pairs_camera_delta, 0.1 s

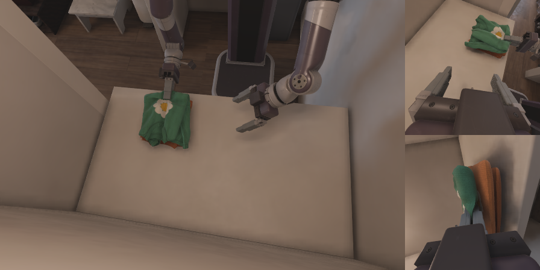R -137 -150 984, -11 99 -13, 11 14 98, 8. L 118 -66 789, -64 31 70, -7 -93 35, 94. Base. Camera 916, -9 -34 -94

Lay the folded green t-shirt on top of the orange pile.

R: position x=+0 y=-1 z=-1 rotation rx=+0.0 ry=-0.1 rz=-0.5 grip=+15 | L: position x=+0 y=+0 z=+0 | base forward=+0 left=+0 turn_left=+0.0
